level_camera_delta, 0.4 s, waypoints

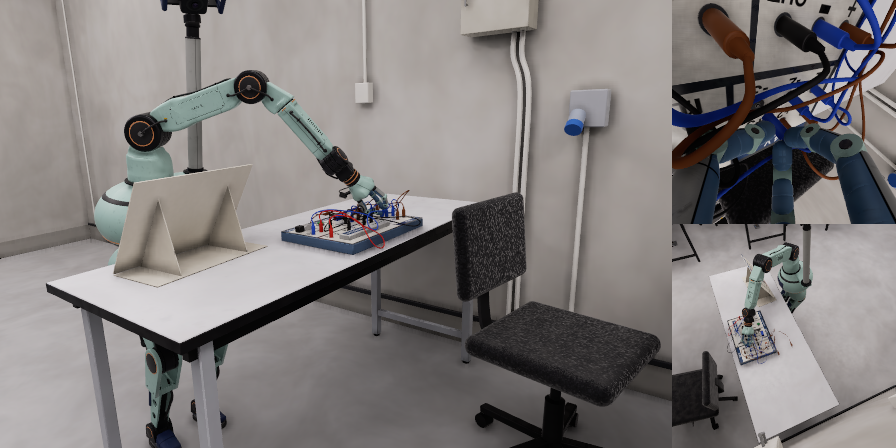R 151 343 1671, 65 71 27, 62 -71 35, 7, tips 0 -18 147, 7 5 144, -8 3 143. Base. Camera 1174, -1 23 97, 100 3 0

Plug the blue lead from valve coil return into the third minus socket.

R501506500500500500493t500500500i493497496m508499495 B500500500
